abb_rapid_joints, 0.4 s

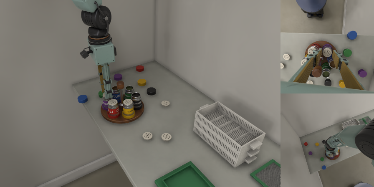R joints -21 41 112 0 27 28, 697 261 115, 0 0 -100, 11 99 0, 49. Torso joints 166. Camera 406 -578 694, 40 72 -57, 86 -50 -3
MoveAbsJ [-21.4,41.3,111.8,0.0,26.8,27.9], vmax, fine, tool0;
g_MoveTo 49.1;
Set_torso [166.2];

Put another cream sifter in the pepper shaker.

MoveAbsJ [-19.0,36.7,113.3,0.0,30.0,25.5], vmax, fine, tool0;
g_MoveTo 59.0;
